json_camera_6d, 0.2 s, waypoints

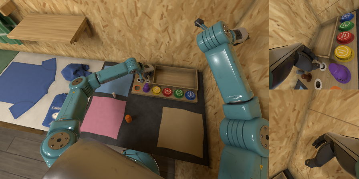R 375 -186 505, 31 4 95, 91 -32 -28, 58, tips 15 10 124, 21 83 126, 4 83 126. L 94 -87 838, 9 46 88, -77 59 -23, 10, tips 15 -35 125, 22 -60 126, 4 -60 125. Base. Camera 781, -6 -47 -88
{"right": {"position": [0.375, -0.186, 0.505], "rotation": [-0.290, -0.947, 0.136, 0.906, -0.317, -0.279], "gripper": 0.058, "thumb": [0.015, 0.010, 0.124], "index": [0.021, 0.083, 0.126], "middle": [0.004, 0.083, 0.126]}, "left": {"position": [0.094, -0.087, 0.838], "rotation": [0.626, 0.664, -0.409, -0.775, 0.588, -0.231], "gripper": 0.010, "thumb": [0.015, -0.035, 0.125], "index": [0.022, -0.060, 0.126], "middle": [0.004, -0.060, 0.125]}, "base": [0.000, 0.000, 0.000]}

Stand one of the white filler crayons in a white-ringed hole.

{"right": {"position": [0.375, -0.186, 0.505], "rotation": [-0.290, -0.947, 0.136, 0.906, -0.317, -0.279], "gripper": 0.058, "thumb": [0.015, 0.010, 0.124], "index": [0.021, 0.083, 0.126], "middle": [0.004, 0.083, 0.126]}, "left": {"position": [0.093, -0.084, 0.844], "rotation": [0.625, 0.658, -0.419, -0.774, 0.593, -0.224], "gripper": 0.000, "thumb": [0.017, -0.047, 0.122], "index": [0.021, -0.051, 0.123], "middle": [0.004, -0.057, 0.124]}, "base": [0.000, 0.000, 0.000]}
